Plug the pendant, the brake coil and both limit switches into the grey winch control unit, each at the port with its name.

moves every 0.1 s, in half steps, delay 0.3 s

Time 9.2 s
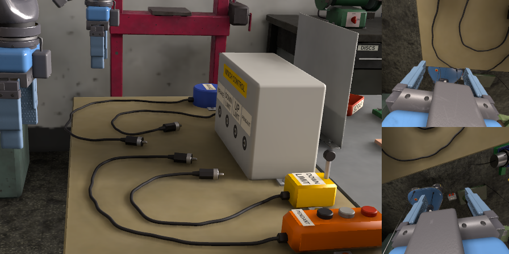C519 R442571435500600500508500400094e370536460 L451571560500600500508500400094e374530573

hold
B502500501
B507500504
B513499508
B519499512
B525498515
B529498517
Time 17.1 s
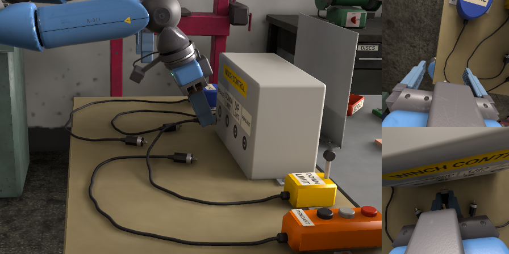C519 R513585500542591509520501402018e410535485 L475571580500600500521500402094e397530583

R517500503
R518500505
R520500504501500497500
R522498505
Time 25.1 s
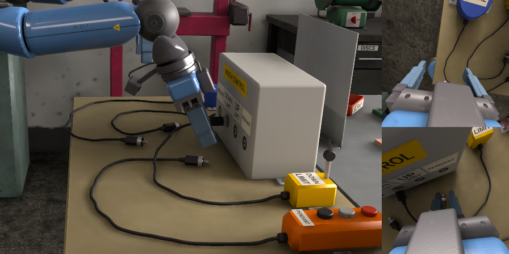C519 R511586475542591497493500400038e407537478 L475571580500600500521500402094e397530583

R492514506
hold
hold
hold
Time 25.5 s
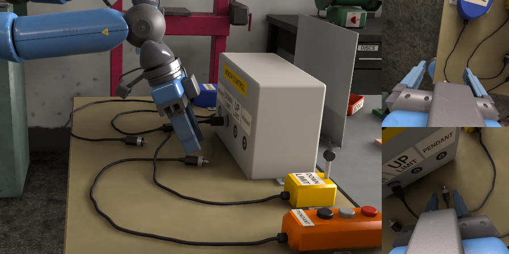C519 R507590477542591494488500401038e402539479 L475571580500600500521500402094e397530583

R499508498
R499516498
R500522500
R500524500
R500522500
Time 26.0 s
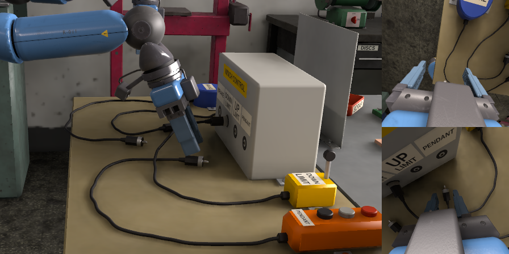C519 R507591477542591495488500401038e402539479 L475571580500600500521500402094e397530583

R500518500
R500510500
hold
hold
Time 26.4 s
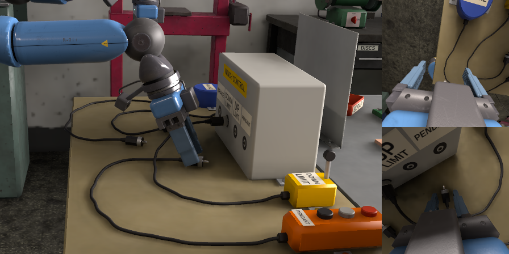C519 R507596477542591495488500401038e403539479 L475571580500600500521500402094e397530583

R500498500502500499462
hold
R497500499500500500500
hold
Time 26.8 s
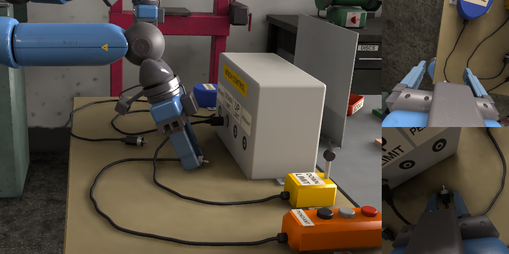C519 R507597477542591495488501401038e403539479 L475571580500600500521500402094e397530583

hold
R500500500
hold
hold
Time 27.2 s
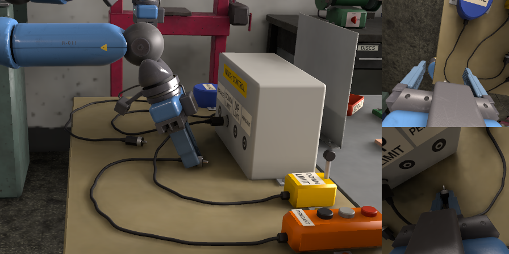C519 R507597477542591495488500401018e402539479 L475571580500600500521500402094e397530583

hold
hold
hold
R502500499
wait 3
R502488499
R504472498
R513452494500494500500
R521440488500488500500
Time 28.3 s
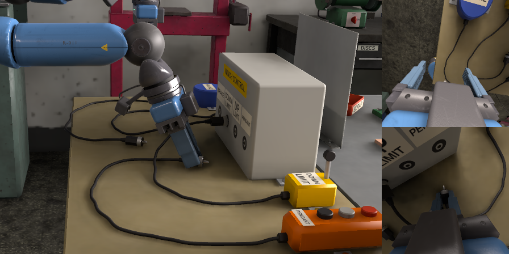C519 R508596477542591495488500401018e403539479 L475571580500600500521500402094e397530583

R529454482500480500500
R535480479500472500500
R537494480500470500500
R534498482500474500500
